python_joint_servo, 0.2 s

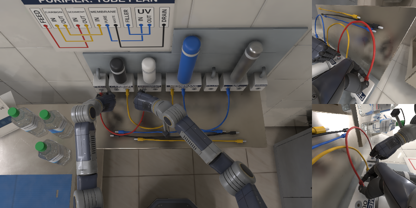R joints -14 54 -43 43 44 -33 -72, 665 158 99, 71 2 -71, -3 100 0, 2, tips 16 34 124, 16 58 125, 6 45 62, -10 43 55, -22 42 51. L joints 36 45 -34 64 40 -69 -124, 663 340 101, 71 36 -61, 2 85 53, 1, tips 14 -36 125, 16 -58 125, 7 -45 63, -10 -43 56, -22 -42 51. Torso joints 698. Base. Camera 253 106 1212, 32 0 -95, 0 -100 0
right.servo_j([-0.241, 0.942, -0.744, 0.747, 0.772, -0.582, -1.262])
right.gripper.move(0.002)
right.move_thumb(0.016, 0.034, 0.124)
right.move_index(0.016, 0.058, 0.125)
right.move_middle(0.006, 0.045, 0.062)
right.move_ring(-0.010, 0.043, 0.055)
right.move_little(-0.022, 0.042, 0.051)
left.servo_j([0.625, 0.788, -0.590, 1.111, 0.706, -1.213, -2.156])
left.gripper.move(0.001)
left.move_thumb(0.014, -0.036, 0.125)
left.move_index(0.016, -0.058, 0.125)
left.move_middle(0.007, -0.045, 0.063)
left.move_ring(-0.010, -0.043, 0.056)
left.move_little(-0.022, -0.042, 0.051)
torso.move(0.698)
base.move(0.000, 0.000, 0.000)

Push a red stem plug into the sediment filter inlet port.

right.servo_j([-0.256, 0.970, -0.734, 0.699, 0.801, -0.587, -1.276])
right.gripper.move(0.000)
right.move_thumb(0.017, 0.046, 0.121)
right.move_index(0.018, 0.045, 0.121)
right.move_middle(0.006, 0.044, 0.063)
right.move_ring(-0.010, 0.043, 0.056)
left.servo_j([0.611, 0.805, -0.587, 1.081, 0.711, -1.201, -2.161])
left.gripper.move(0.000)
left.move_thumb(0.019, -0.065, 0.112)
left.move_index(0.022, -0.031, 0.112)
left.move_ring(-0.010, -0.044, 0.055)
